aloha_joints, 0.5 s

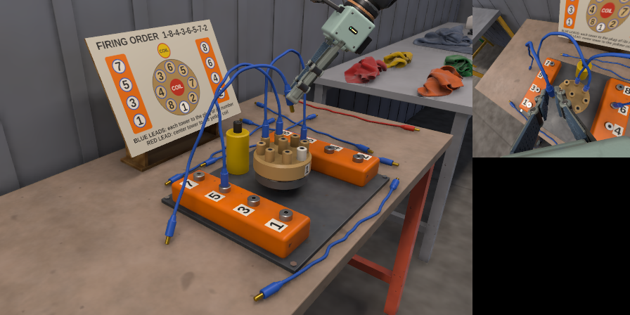R joints 41 10 22 120 44 43 -90, 508 -20 1071, 42 41 -81, 64 -76 -5, 16. Torso joints 365. Base. Camera 94 650 1311, 58 -68 -45, -76 -65 0
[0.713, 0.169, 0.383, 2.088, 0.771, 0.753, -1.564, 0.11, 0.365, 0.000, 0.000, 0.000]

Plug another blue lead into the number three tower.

[0.890, 0.464, 0.600, 2.205, 1.592, 0.414, -2.426, 0.00, 0.365, 0.000, 0.000, 0.000]
